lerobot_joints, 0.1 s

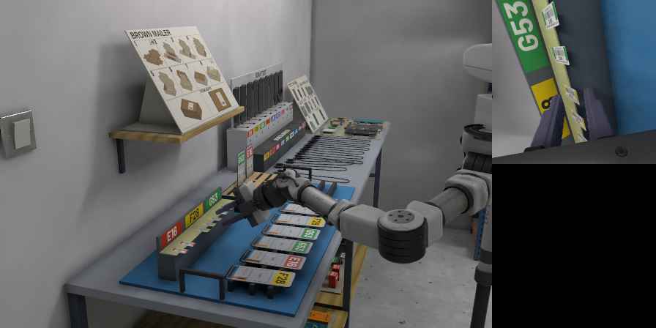R joints -42 81 91 109 148 52 30, 876 -182 91, 79 -35 -50, -46 20 -87, 24. Torso joints 577. Camera 894 1137 632, -6 -96 -28, -100 6 -1
{"j1.pos": -42.3, "j2.pos": 80.8, "j3.pos": 91.4, "j4.pos": 109.3, "j5.pos": 147.8, "j6.pos": 51.9, "j7.pos": 29.8, "grip.pos": 22, "t1.pos": 576.5}

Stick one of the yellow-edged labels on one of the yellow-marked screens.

{"j1.pos": -41.0, "j2.pos": 80.5, "j3.pos": 91.4, "j4.pos": 107.4, "j5.pos": 148.2, "j6.pos": 51.8, "j7.pos": 29.7, "grip.pos": 0, "t1.pos": 576.6}
